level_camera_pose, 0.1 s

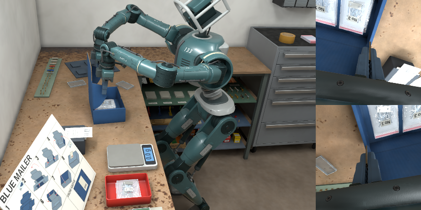R -263 741 1597, -11 99 -2, 24 0 -97, 2. L -205 741 1395, -12 99 -4, 31 0 -95, 2. Base. Camera 913, 3 50 87, 100 -6 0
R434685649489599498524500403002 L449685599488599496531500405002 B500500500

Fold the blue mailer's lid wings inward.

R436686649482598497521500402000 L450686600482598494534501406000
